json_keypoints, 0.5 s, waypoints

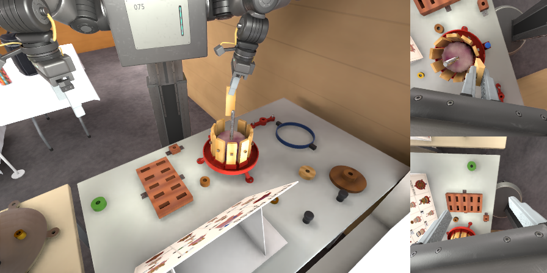R 459 -279 381, 0 0 -100, -84 -54 0, 110. L 366 204 290, -7 -23 -97, -96 29 0, 11. Base. Camera 1011 -44 669, -74 16 -65, 24 97 -3
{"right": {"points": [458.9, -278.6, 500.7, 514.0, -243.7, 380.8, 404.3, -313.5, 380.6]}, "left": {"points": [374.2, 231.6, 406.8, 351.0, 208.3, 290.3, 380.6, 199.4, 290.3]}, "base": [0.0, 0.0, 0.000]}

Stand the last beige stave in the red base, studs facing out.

{"right": {"points": [459.5, -280.1, 500.1, 514.5, -245.2, 380.2, 404.8, -315.0, 380.0]}, "left": {"points": [374.0, 239.3, 316.1, 355.3, 215.0, 199.7, 374.3, 208.9, 199.6]}, "base": [0.1, 0.0, 0.000]}
